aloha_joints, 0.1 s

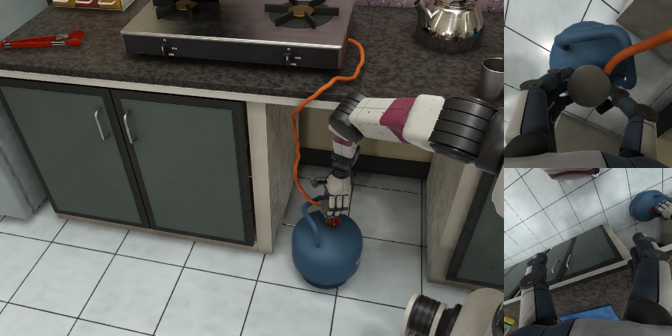R joints 170 6 82 108 -49 -75 4, 455 67 932, 0 0 -100, 0 100 0, 126, tips 0 -75 145, 23 74 147, 0 74 147, -23 74 147. L joints 81 56 70 48 -76 -38 -142, 474 615 341, -13 10 -99, 69 72 -2, 56, tips 0 39 144, 23 -29 147, 0 -35 146, -23 -25 145. Torso joints 20. Camera -555 130 1527, 59 46 -66, 58 -81 -6
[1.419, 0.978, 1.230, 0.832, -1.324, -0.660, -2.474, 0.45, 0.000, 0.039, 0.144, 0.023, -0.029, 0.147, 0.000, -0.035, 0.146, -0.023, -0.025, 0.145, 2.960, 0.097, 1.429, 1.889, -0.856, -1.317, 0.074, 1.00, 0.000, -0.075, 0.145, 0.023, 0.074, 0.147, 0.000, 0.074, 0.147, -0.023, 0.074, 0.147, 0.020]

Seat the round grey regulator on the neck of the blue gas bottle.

[1.411, 1.002, 1.247, 0.856, -1.299, -0.633, -2.506, 0.33, 0.000, 0.009, 0.137, 0.023, -0.012, 0.142, 0.000, -0.019, 0.143, -0.023, -0.009, 0.143, 2.964, 0.097, 1.432, 1.887, -0.855, -1.320, 0.075, 1.00, 0.000, -0.075, 0.145, 0.023, 0.074, 0.147, 0.000, 0.074, 0.147, -0.023, 0.074, 0.147, 0.019]
